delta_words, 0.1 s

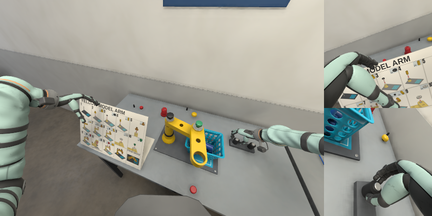R 442 583 327, 0 100 0, -48 0 88, 32, tips 13 19 104, 20 64 105, 5 64 105. L -298 323 313, 42 91 -5, -11 0 -99, 81, tips 13 10 103, 18 -89 104, 3 -90 105. Base. Head 2 40. Camera 633, 0 70 72, 100 0 0

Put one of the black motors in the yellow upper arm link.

R down 8 near 1 tipaway 0 open 6t500495500i500501500m500501500 L right 0i500500500
